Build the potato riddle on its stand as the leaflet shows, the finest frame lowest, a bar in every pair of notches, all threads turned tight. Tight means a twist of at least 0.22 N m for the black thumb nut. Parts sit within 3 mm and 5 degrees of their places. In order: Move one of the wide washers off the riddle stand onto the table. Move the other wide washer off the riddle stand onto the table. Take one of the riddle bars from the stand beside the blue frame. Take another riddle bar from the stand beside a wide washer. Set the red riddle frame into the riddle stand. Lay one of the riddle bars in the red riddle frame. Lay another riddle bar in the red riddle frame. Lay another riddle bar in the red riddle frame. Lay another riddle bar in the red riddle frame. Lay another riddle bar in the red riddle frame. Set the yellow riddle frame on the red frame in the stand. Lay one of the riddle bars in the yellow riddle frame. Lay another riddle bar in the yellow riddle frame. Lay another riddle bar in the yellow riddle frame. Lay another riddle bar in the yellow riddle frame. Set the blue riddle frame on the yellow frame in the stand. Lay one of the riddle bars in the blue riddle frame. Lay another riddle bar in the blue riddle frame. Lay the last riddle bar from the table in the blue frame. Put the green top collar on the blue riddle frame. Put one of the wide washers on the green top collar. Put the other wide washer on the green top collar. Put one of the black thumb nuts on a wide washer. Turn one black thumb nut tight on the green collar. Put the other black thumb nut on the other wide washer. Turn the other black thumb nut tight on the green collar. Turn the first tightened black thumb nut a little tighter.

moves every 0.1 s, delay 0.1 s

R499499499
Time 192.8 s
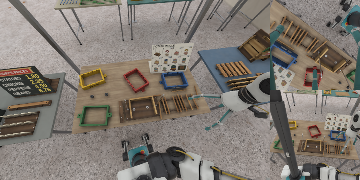C564 R595622277500600500403500474175t500404700i583548700m417548700e622584198

R499497498
R500491497501500500500e502494498
R500484495e501485495
R500476494e501476494
R499471495e500470496
R499467498e499467498
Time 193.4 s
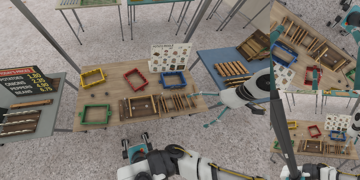C564 R593623283500600501403500474175t500404700i583548700m417548700e619582203

R499469499e500468499
R499472499501500500500e502470499
R499473499e502471499
R499474499e502471499
R499474499e502471499
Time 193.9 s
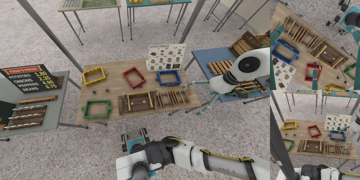C564 R589623298500600501403500474175t500404700i583548700m417548700e614581217

R499474499500500500500e502471500
R499473500e501471501
R499473500e501472501
R498475500e501473500
R498476500e501473500
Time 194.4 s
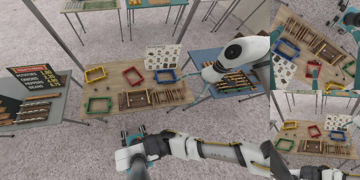C564 R585624312500600501403500474175t500404700i583548700m417548700e610580230

R498476500500500500500e501473500
R499476500e501473501
R499478500e502474501
R499483500e503477501
R498490500500500500500e502486501
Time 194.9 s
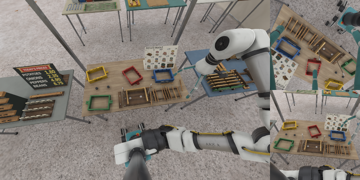C564 R582626323500600500403500474175t500404700i583548700m417548700e607578240

hold
R499499499
hold
hold
R499498498
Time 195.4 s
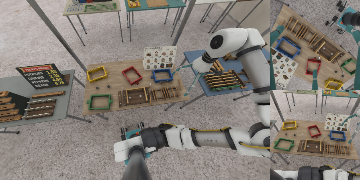C564 R582627325500600500403500474175t500404700i583548700m417548700e606579242

hold
R499499498
R501500497499498500500
R503503494499495500500
R506507493498492501500
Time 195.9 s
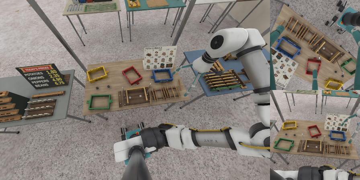C564 R582627325500600500404500473175t500404700i583548700m417548700e607580242

R508511491498488502500e516514498
R510515488498485503500e519517497
R512518486497481503500e521521496
R512522484497478504500e524526498
R512526484496474505500e527530500
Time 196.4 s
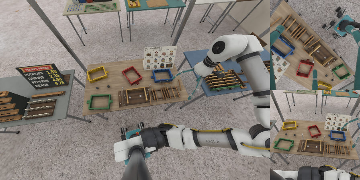C564 R586634320497600496412495453175t500404700i583548700m417548700e615587241

R511529484496470505500e528534501
R509532483496466506500e529537503
R507535483496462507500e529541505
R504538484497459508500e530546508
R500542485497456510500
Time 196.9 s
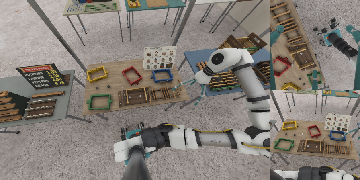C564 R590648313491599487446484417175t500404700i583548700m417548700e627603242

R494546489498455513500
R486547494498460516500e527564525
R476545502498468519500e522566532
R467541507497475520500e516565539
R459536511496478520500e509560545
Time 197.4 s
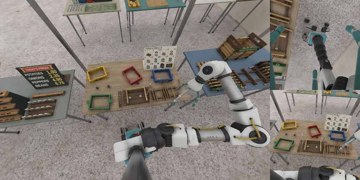C564 R585668310479595476507477403175t500404700i583548700m417548700e637630253

R451530512495479518500e502554552
R446524511495478516500e496546556
R442519511497477514500e489537558
R443514512500475513500e484528557
R445509516504474511500
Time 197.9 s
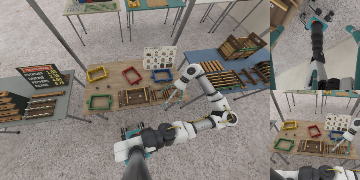C564 R562680314467586461545478414175t500404700i583548700m417548700e634651279

R450505522509472510500
R453502528514472509500e473505551
R456499531517471508500e476482541
R458495531518472506500e476468536
R460493530519472504500e475468533
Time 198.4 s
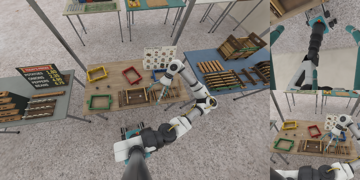C564 R542683325472588461579498439175t500404700i583548700m417548700e623652302

R461491530519473502500e473470532
R465489526518475500500e474471527
R469488523517476499500
R472487522516478498500
R475488520514480497500e477466513
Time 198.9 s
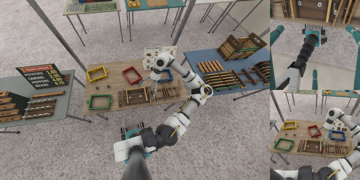C564 R527680339484596477597510477175t500404700i583548700m417548700e609640316

R478487519513482496500e480463508
R482486516513484495500e482463504
R485487514512486495500e483472504
R488488512510488496500e486477502
R490489510508490496500e489481501
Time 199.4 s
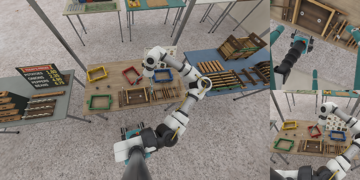C564 R520675348495600492600505504175t500404700i583548700m417548700e601624319

R493491507506492497500e492486500
R494493505505495497500e494490500
R496496503503497498500e497495500
Re500497499
hold
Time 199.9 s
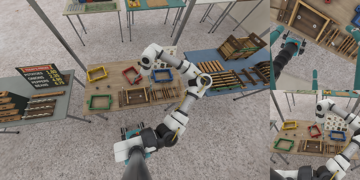C564 R518672352500600500599500514175t500404700i583548700m417548700e597619319

hold
hold
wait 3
R499497497
hold
hold
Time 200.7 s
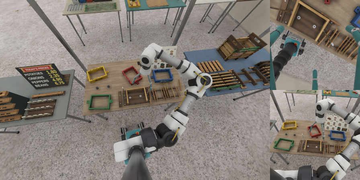C564 R517672352500600500599500514175t500404700i583548700m417548700e597619319

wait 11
Rt500503499i497498499m503498499
Rt500514503i486492504m514492504
Rt500526506i477487506m523487506
Rt500526505i477487505m523487505
Rt500523503i480488503m520488503
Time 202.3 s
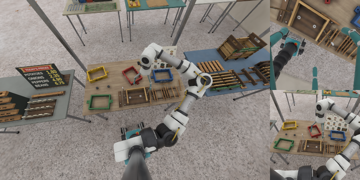C564 R517672352500600500599500514137t500425704i565538704m435538704e597619319

Rt500516500i485491500m515491500
Rt500513499i488493499m512493499
Rt500510498i491495498m509495498
Rt500510498i491495498m509495498
Rt500510497i492495497m508495497
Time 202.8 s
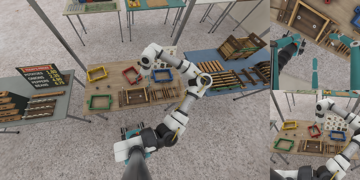C564 R517672352500600500599500514085t500451704i543524704m457524704e597619319

Rt500510497i492496497m508496497
Rt500508497i493496497m507496497
Rt500505498
B500499500
B504493502
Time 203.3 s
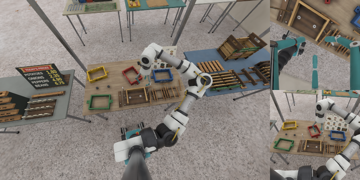C564 R517672352500600500599500514059t500464699i531518700m469518700e597619319

B510481507
B518467512
B523456515
B527450517
B528448518
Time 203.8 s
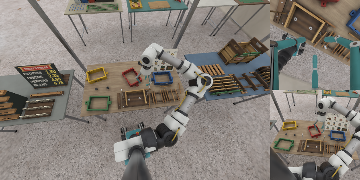C564 R520671353501600500599499514059t500464699i531518700m469518700e604619323

B528451517
B524458515
B518468512
B511480508
hold
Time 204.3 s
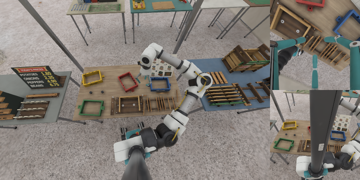C564 R516672351499600499599501514059t500465699i531518700m469518700e594618319

hold
hold
hold
hold
hold
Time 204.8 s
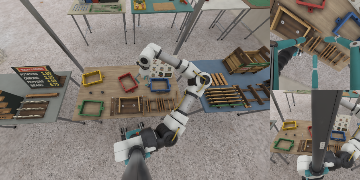C564 R517671352501600500599500514059t500464699i531518700m469518700e597618320

hold
hold
hold
hold
R490507500t500497489i502501489m498501489
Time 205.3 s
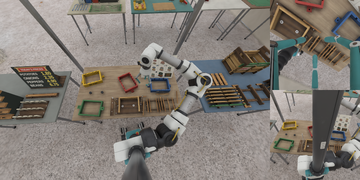C564 R517672352500600500599500514059t500464699i531518700m469518700e597619319

R481517503t500503475i497498475m503498475
R469529506t500507471i495497470m505497470
R462537508500501500500t500510481i493496480m507496480
R458544506t500510493i493496492m508496492
R458549503t500508496i492495496m508495496e472514520
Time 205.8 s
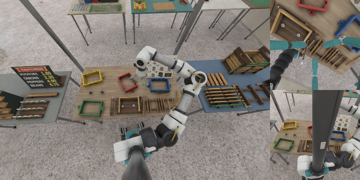C564 R507682354500600499599500514041t500473668i523513668m477513668e588621326

R463553496501501500500t500502500i499499500m501499500e476515517
R471557488t500504498i496498498m504498498e483519514
R480558479501501501500t500499501i500501501m499501501e492521510
R488559472500501501500i500500501m500500501
R494558468500501501500
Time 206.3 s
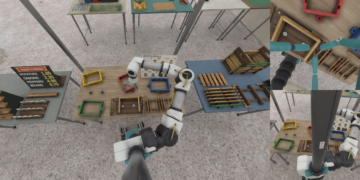C564 R494707351501600500599499512028t500479666i518510666m482510666e580629332

R497558465500501501500
R499557464
R500556463500502500500e499522505
R502556463
R502555463
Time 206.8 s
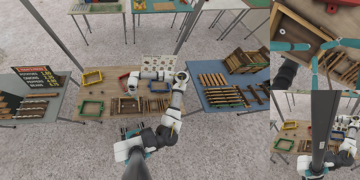C564 R493733336500600500599500510031t500478667i519511667m481511667e578639336

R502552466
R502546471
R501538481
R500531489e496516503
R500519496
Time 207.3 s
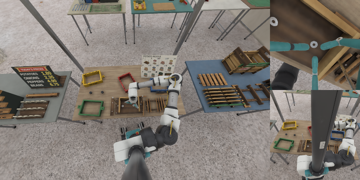C564 R494755324501600500600500510031t500478667i519511667m481511667e574650338

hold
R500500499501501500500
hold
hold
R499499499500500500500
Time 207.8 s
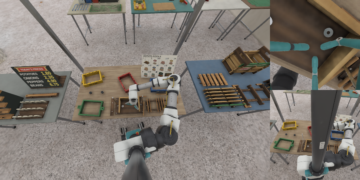C564 R494758323500600500600500509031t500478667i519511667m481511667e574650338

hold
hold
R501491503
R503483508
R505479514
R506483516
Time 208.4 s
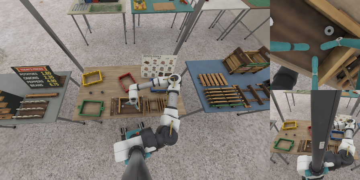C564 R495754325500600500600500509031t500478667i519511667m481511667e576648337

R504489512
hold
hold
hold
hold
R499499499
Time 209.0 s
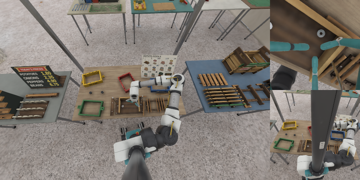C564 R496751329500600500600500509031t500478667i519511667m481511667e578647336

hold
R499499500
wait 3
Rt500501501i500500501m500500501
Rt500513511i497499509m503498509
Rt500537521i490497529m509495529
Rt500560518i487499539m509494540
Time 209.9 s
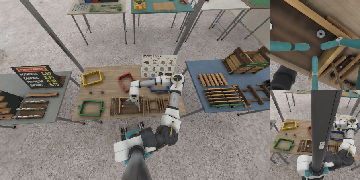C564 R496751330500600500600500509024t500486676i518511674m482510675e578647336

Rt500572500i480495530m516490530
Rt500563483i483495513m515490513
R500499499t500539482
Rt500523485i496498499m504498499
Rt500512491i494495494m503501495
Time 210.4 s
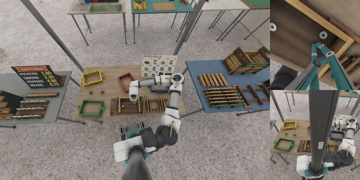C564 R495751330500600500600500509030t500553693i500508713m497498713e579646337

Rt500489501i503496478m501502480
Rt500465507i507497455m494507456
Rt500457506i513501443m486513445
Rt500468504i513502462m484514460
Rt500475506i505504480m492510479
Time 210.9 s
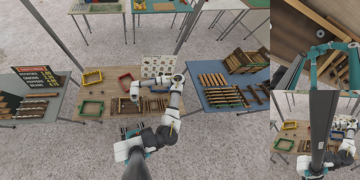C564 R497751330500600500600500509018t500524695i511504661m489500661e579647336

R497499498t500490501i505502494m497503493
Rt500493500i502501495
R498499499501501500500
R498497503504506499500i500500498
R497496506507512498500
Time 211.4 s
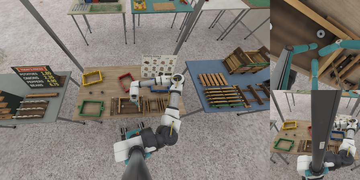C564 R496751330500600501600500508008t500500699i514508647m486508646e578646336

R497495509510517497500
R496495510511519498500
R496494510512519498500e484490504
R496495509512517499500
R497496506508512499500
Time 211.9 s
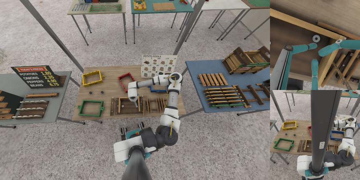C564 R495750335505599515598497482008t500500699i514508646m486508646e571643338

hold
hold
R500499499501500500500
hold
hold
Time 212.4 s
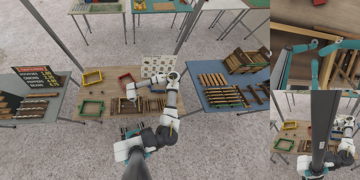C564 R495749337507598520597498475008t500500699i514508646m486508646e570643339

R500507500
R501515501
R501518502
R501515502
R500510501
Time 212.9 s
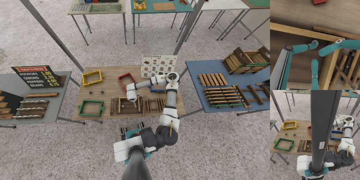C564 R496754338507598520597498475008t500500699i514508646m486508646e569646339

R500506499
R498503497
R497501495
R494501492499500499500t500499501
R491500489
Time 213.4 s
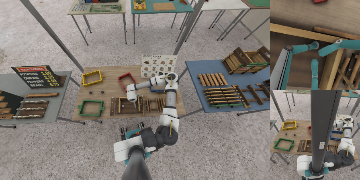C564 R495756338507598520597498475009t500502699i514508646m486508646e568647340

R489500487t500497502
R489500487
R489501487t500496502
R489501487t500496502e487501502
R491501489t500495502
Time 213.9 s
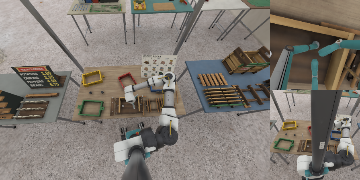C564 R491756333508598519597497475010t500503699i514508646m486508646e562648341

R494501492t500494502
R496500495
R498498497t500494502
R499496498t500494502
R499494498
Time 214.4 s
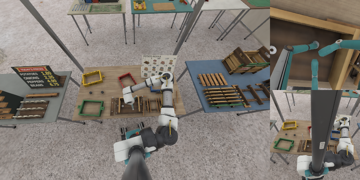C564 R489756331508598519597497475009t500499700i514508646m486508646e560647341

hold
Rt500502499
Rt500504499
hold
hold
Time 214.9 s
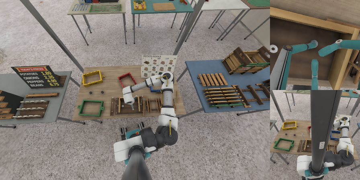C564 R489755331508598519597497475009t500499700i514508646m486508646e560647341

R499490498
R499481497
R498474496
R498475496
R499483497
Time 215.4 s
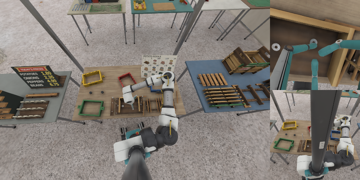C564 R489749330508598519597497475008t500500700i514508646m486508646e561643341

R499491498
hold
hold
hold
Rt500495501i502501505m499501505
Rt500472507i513507528m488508528
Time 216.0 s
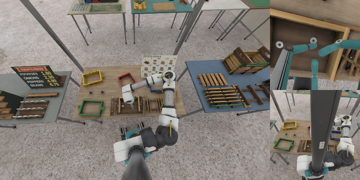C564 R489746330508598519597497475009t500500700i514508646m486508646e562642341

Rt500439507i539522548m462523548
Rt500429501i555532543m445532543
Rt500437492i546527522m453527522
hold
Ri512507500m487507500
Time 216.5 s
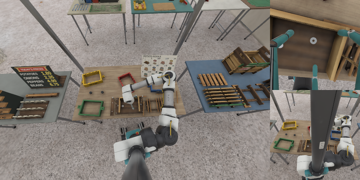C564 R489746330508598519597497475161t500411702i575543700m425543700e561642341

hold
Rm496502499
Rt500505499i492496501m505497500
Rt500521505i477487506m521488506
Rt500526506i477487506m523487506
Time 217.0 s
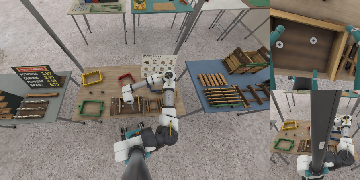C564 R489746330508598519597497475169t500408700i577545701m421546700e561642341

Rt500526505i477487504m523487505
Rt500519501i484491501m516491501
Rt500514500i488493500m512493500
Rt500512499i491495499m509494499
Rt500511498i492495498m509495498
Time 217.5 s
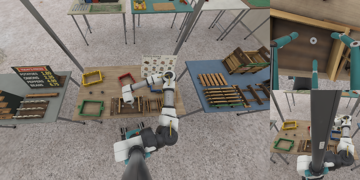C564 R489746330508598519597497475098t500444705i547527706m452528706e561642341

Rt500509498i493496498m508496498
Rt500509497i494496497m507496497
Rt500509497i494496497m507496497
Rt500508497i494496497m507496497
Ri495497498m506497498
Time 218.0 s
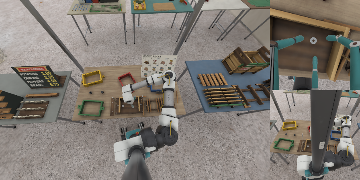C564 R489746330508598519597497475067t500461701i535520701m465521701e561642341

hold
R495500501499501501500t500499484i500500484m501499484
R486501506498504502500t500505470i496498470m504497470
R483506509494508504500t500507472i495498472m504497472
R487512510491513505500t500510485i493496484m506496484
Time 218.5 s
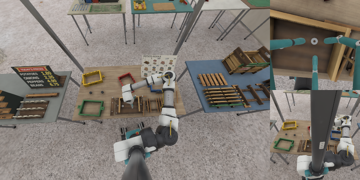C564 R486746331507598517596498472049t500468676i527515677m474515677e560644341

R500517507489515506500t500499500i501500500m499501500
R515519501489515506500t500508496i491495495m509495495e535519494
R521519497491512505500t500504498i497498498m503498498
R515521496495507503500t500501498i499500498m501500498
R506517497t500499501i500500501m500500501
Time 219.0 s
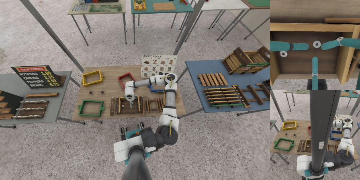C564 R489754331501600501589500454032t500477666i519511666m481511666e571651339

R500511498t500509496i490494495m510494495
R499503498500500500500t500502500i499499500m502499500
Rt500504499i496497499m505497499
Rt500496503i505503503m495503503
hold
